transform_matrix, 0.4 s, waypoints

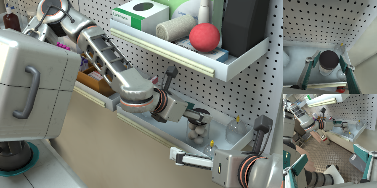R 377 -203 263, 24 83 -51, 86 -42 -28, 144. L 593 40 127, 81 -2 -59, -3 -100 0, 66. Camera -111 -641 878, 49 66 -58, 79 -61 -3
right matrix: 0.445 0.864 0.235 0.377 0.377 -0.419 0.826 -0.203 0.812 -0.279 -0.512 0.263; gripper: 0.144
left matrix: 0.587 -0.026 0.809 0.593 -0.014 -1.000 -0.022 0.040 0.809 0.001 -0.587 0.127; gripper: 0.066

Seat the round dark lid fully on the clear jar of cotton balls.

right matrix: 0.446 0.864 0.235 0.377 0.377 -0.419 0.826 -0.203 0.812 -0.279 -0.513 0.263
left matrix: 0.587 -0.026 0.809 0.594 -0.014 -1.000 -0.021 0.040 0.809 0.001 -0.587 0.114; gripper: 0.088
